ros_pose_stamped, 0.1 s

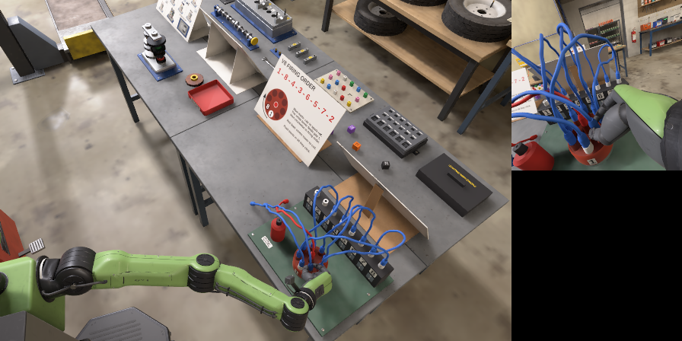R -49 -824 979, 75 -8 -65, -10 -99 0, 4, tips 14 33 124, 16 59 125, 7 45 62, -10 44 56. Base. Camera -417 -526 2113, 56 -17 -81, -28 -96 0
pose: {position: {x: -0.0494, y: -0.8239, z: 0.9791}, orientation: {x: 0.908, y: -0.047, z: 0.415, w: 0.021}}
gripper: {position: 0.0042}
thumb: {thumb_x: 0.0140, thumb_y: 0.0328, thumb_z: 0.1240}
index: {index_x: 0.0164, index_y: 0.0587, index_z: 0.1253}
middle: {middle_x: 0.0067, middle_y: 0.0453, middle_z: 0.0623}
ring: {ring_x: -0.0103, ring_y: 0.0436, ring_z: 0.0556}
base: {forward: 0.0000, left: 0.0000, turn_left: 0.000}

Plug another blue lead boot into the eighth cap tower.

pose: {position: {x: -0.0492, y: -0.8233, z: 0.9747}, orientation: {x: 0.909, y: -0.044, z: 0.415, w: 0.020}}
gripper: {position: 0.0000}
thumb: {thumb_x: 0.0178, thumb_y: 0.0528, thumb_z: 0.1170}
index: {index_x: 0.0192, index_y: 0.0392, index_z: 0.1173}
middle: {middle_x: 0.0067, middle_y: 0.0454, middle_z: 0.0625}
ring: {ring_x: -0.0103, ring_y: 0.0435, ring_z: 0.0550}
